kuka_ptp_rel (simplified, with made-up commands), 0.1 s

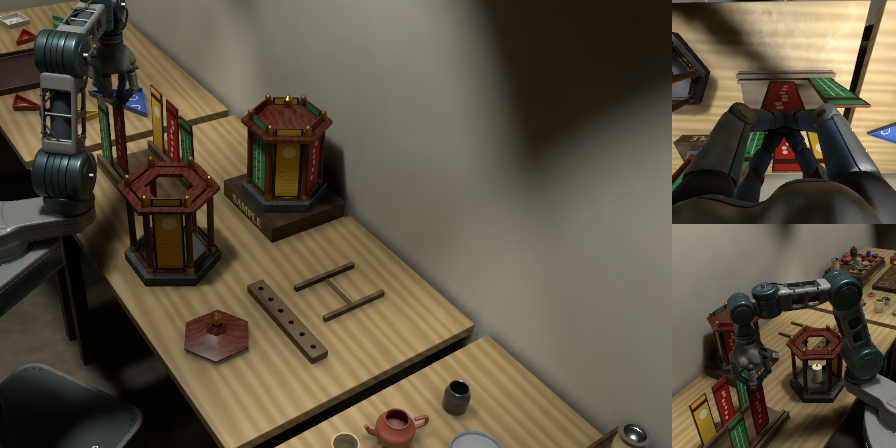R joints 43 -62 9 88 -1 83 5, 528 12 282, 0 0 -100, 97 26 0, 5, tips 0 -13 155, 13 0 157, 0 11 157, -12 0 156. Torso joints 577. Base. Camera -892 -1194 1269, 74 29 -60, 42 -90 8

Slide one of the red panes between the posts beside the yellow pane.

PTP_REL {A1 -0.28, A2 1.53, A3 -0.75, A4 -2.83, A5 3.49, A6 3.47, A7 -2.45}
GRIP(0.0)
